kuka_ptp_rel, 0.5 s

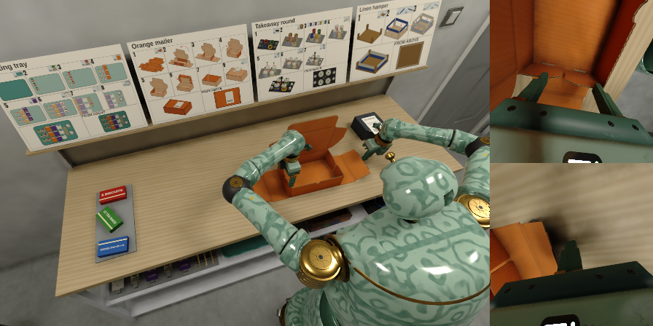R joints 106 57 -104 99 114 -78 63, 556 -290 24, 11 17 -98, -1 -98 -17, 0. L joints 104 32 -90 98 126 -109 10, 530 127 81, -3 -1 -100, -100 2 3, 85. Torso joints 199. Base. Camera -43 478 1007, 59 -17 -79, -28 -96 -1

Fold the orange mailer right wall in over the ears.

R: PTP_REL {A1 -0.38, A2 -0.23, A3 0.00, A4 -0.40, A5 -0.25, A6 0.36, A7 -0.28}
L: GRIP(86.1)
